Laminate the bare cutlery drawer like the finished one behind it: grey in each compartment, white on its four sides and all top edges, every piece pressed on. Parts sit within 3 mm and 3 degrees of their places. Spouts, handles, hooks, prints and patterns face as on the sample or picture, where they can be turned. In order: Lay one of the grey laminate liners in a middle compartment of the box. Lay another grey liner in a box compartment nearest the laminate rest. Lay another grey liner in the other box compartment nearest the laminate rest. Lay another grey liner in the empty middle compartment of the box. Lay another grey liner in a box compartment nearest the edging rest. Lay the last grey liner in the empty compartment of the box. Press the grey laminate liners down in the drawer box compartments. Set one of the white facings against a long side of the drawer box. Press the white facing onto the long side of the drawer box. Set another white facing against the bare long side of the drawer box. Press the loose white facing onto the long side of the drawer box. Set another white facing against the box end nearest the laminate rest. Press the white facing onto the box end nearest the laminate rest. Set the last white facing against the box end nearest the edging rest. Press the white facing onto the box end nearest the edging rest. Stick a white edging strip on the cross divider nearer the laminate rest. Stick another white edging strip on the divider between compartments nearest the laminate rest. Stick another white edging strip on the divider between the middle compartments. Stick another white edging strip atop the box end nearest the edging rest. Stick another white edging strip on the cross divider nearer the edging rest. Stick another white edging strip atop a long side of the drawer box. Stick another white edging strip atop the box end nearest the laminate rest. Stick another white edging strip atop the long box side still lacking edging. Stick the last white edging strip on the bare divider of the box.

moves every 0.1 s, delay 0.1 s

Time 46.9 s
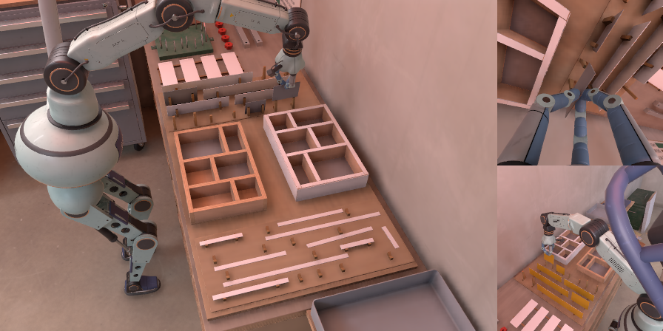C546 R529735574495598520476479595000t500492646i506504646m494504646e447658555

R498469490498502500500
R494470485496505500500
R485480477493509500500
R477491470491513499500
R472497467489515499500
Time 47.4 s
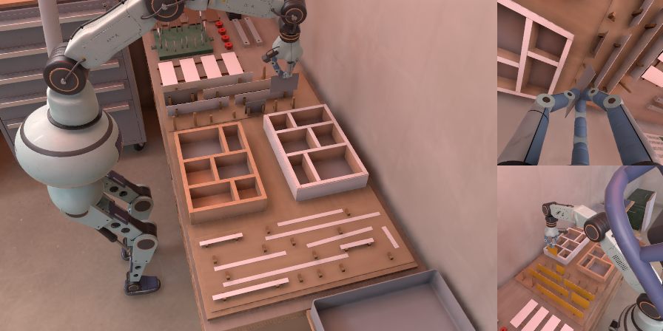C546 R524722565497599513485486598000t500492646i506504646m494504646e442649553

R472499468489515500500i489493493m509494494
R473500468489515500500
R473500468488515501500
R472500468488515502500
R473500468488515502500
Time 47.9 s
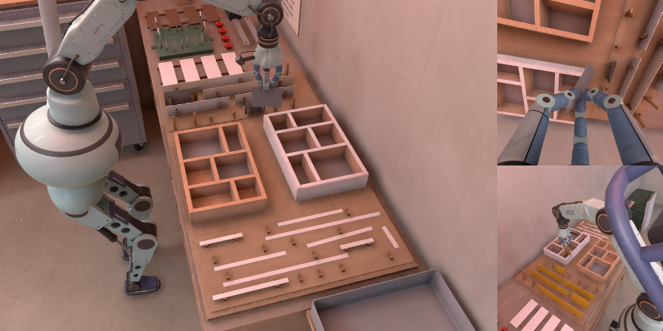C546 R509721547498600493513507599000t500492646i506504646m494504646e429633551

R474500468489515503500
R474501469489516504500
R475502469489516505500
R476503470490515505500
R476504470490515506500
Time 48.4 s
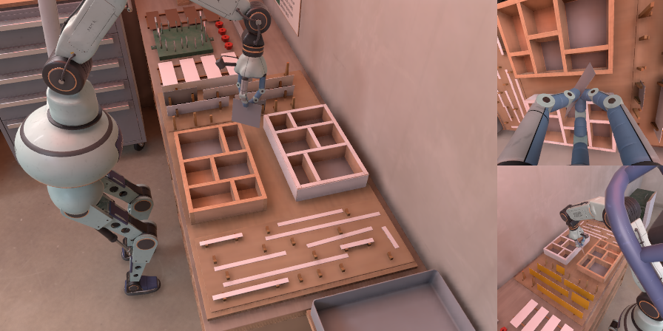C546 R494722530487596476540527588000t500492646i506504646m494504646e423627549

R475505469490515506500
R476506470490515506500
R475508469490515507500
R475512469491515507500t499510495i488494493m509495495
R474516467491515507500
